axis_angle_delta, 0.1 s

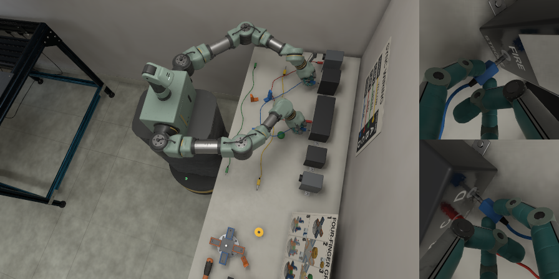R 676 48 59, 49 -2 -87, -87 4 -49, 22, tips 0 28 102, 13 7 147, -13 7 147. L 704 337 58, 49 -4 -87, 87 -6 50, 22, tips 0 -28 103, 13 -6 146, -13 -7 147. Base. Camera 563 -563 1437, -24 32 -91, 96 19 -19

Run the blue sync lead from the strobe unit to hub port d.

right position: 0.8 -0.1 0.1; rotation: 0.01 -0.98 -0.17 0.1; gripper: 0.8; thumb: 0.0 0.0 0.0; index: -1.2 -0.2 -0.5; middle: 1.2 -0.2 -0.5
left position: 0.7 0.0 0.0; rotation: 0.40 -0.70 -0.60 0.1; gripper: 0.8; thumb: 0.0 0.0 -0.1; index: -1.2 0.2 -0.5; middle: 1.2 0.2 -0.5
base: 0.0 0.0 0.0
